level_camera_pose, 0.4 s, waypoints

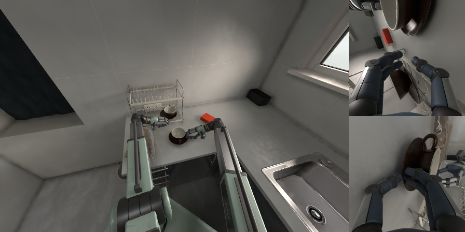R 105 716 577, -82 57 0, -57 -82 1, 4, tips 0 -16 144, 12 5 146, -12 5 146. L -66 668 666, 81 50 29, -53 84 4, 18, tips 0 18 146, 12 -17 147, -12 -17 147. Camera 745, 0 66 75, 100 0 0
R526679394418557500443418501004t500500500i500500500m500500500 L483667417581550529447584504018t500500500i500500500m500500500

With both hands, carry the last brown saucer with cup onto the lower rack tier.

R533675394418557500443418501018t500499501i500512501m500513500 L484667416581550529447584503017
